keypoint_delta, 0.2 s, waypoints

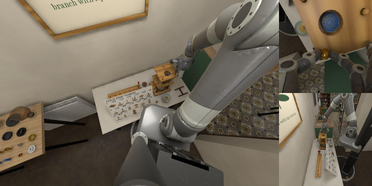R 308 657 438, 0 100 0, 5 0 100, 18, tips 0 -22 175, 30 100 175, 0 19 177, -30 109 170. Base. Head 17 69. Camera 995, 0 93 36, 100 0 0

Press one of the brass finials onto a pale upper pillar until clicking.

R500501500499500496501500505t500498500i500500500m500502500r500500500 B500500500 E499500
